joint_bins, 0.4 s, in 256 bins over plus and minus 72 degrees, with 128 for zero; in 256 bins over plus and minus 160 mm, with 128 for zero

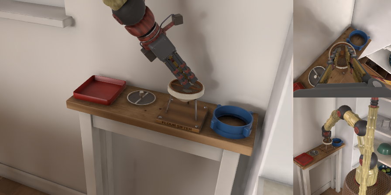R joints 26 25 47 67 -72 21 -82, 691 -424 140, 33 -54 -77, -85 -52 0, 25. Torso joints 274. Camera -123 -457 538, 85 15 -50, 19 -98 3

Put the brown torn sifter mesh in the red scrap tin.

128 129 127 128 129 128 127 0 128
